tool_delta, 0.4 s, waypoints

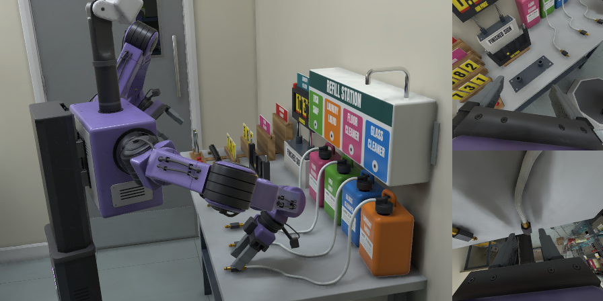R 1 678 1123, -65 76 -5, 7 -1 -100, 46. L -226 488 1769, 73 66 -15, -49 36 -79, 94. Base. Camera 716, -1 31 95, 100 5 0

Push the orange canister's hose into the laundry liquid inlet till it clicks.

R513500515500500499486 L500500499 B501500500
